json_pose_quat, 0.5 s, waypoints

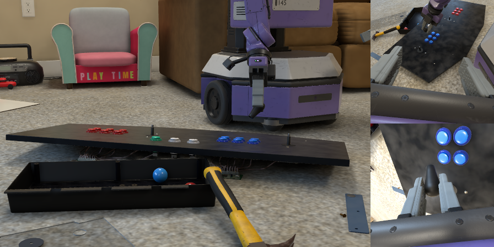R 440 -351 154, 45 -29 -84, -68 49 -54, 25. L 429 64 340, -7 -94 -32, -93 18 -33, 94. Camera 1527 -1069 389, -89 41 -22, 42 91 -1
{"right": {"position": [0.440, -0.351, 0.154], "rotation": [0.140, -0.441, 0.853, -0.241], "gripper": 0.025}, "left": {"position": [0.429, 0.064, 0.340], "rotation": [0.350, 0.438, -0.684, 0.465], "gripper": 0.094}}

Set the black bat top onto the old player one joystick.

{"right": {"position": [0.511, -0.288, 0.134], "rotation": [0.182, -0.045, 0.981, -0.052], "gripper": 0.000}}
